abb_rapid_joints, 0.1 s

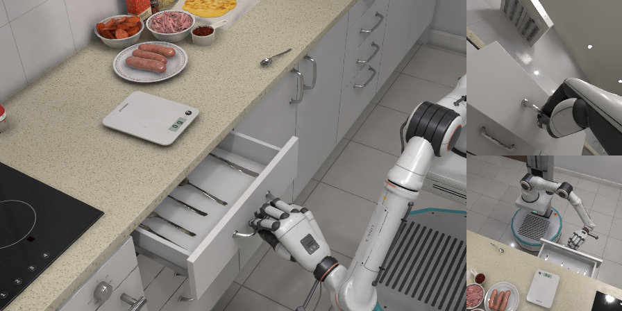R joints -82 70 74 -143 134 90, 428 557 790, 88 -27 -38, 38 -5 92, 0, tips 20 61 175, 27 74 179, 6 73 177, -18 84 173, -39 73 155. Torso joints 409. Camera -113 1458 1941, 42 -63 -66, -85 -53 -3
MoveAbsJ [-82.2,70.1,74.3,-142.8,134.2,90.0], vmax, fine, tool0;
g_MoveTo 0.0;
Set_thumb [20.0,61.0,175.4];
Set_index [26.8,74.5,178.8];
Set_middle [6.2,73.2,176.7];
Set_ring [-17.5,84.0,172.7];
Set_little [-38.7,72.8,155.2];
Set_torso [409.1];

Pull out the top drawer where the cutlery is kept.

MoveAbsJ [-86.8,67.3,76.8,-136.9,133.8,89.7], vmax, fine, tool0;
Set_thumb [25.5,89.7,162.6];
Set_index [27.6,53.1,169.8];
Set_middle [6.5,68.2,174.2];
Set_ring [-17.8,80.8,171.6];
Set_little [-38.6,73.3,155.2];
